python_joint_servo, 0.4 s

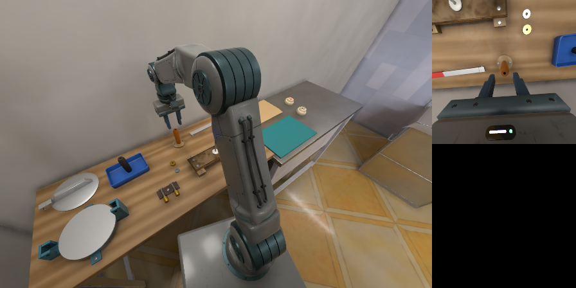R joints -9 24 10 89 -4 68 2, 562 148 130, -1 0 -100, -31 95 0, 40. Torso joints 390. Camera -1 127 580, 65 -20 -74, -29 -96 0
arm.servo_j([-0.154, 0.418, 0.178, 1.552, -0.075, 1.186, 0.034])
arm.gripper.move(0.040)
torso.move(0.390)

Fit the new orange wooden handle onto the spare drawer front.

arm.servo_j([-0.157, 0.434, 0.177, 1.575, -0.078, 1.147, 0.038])
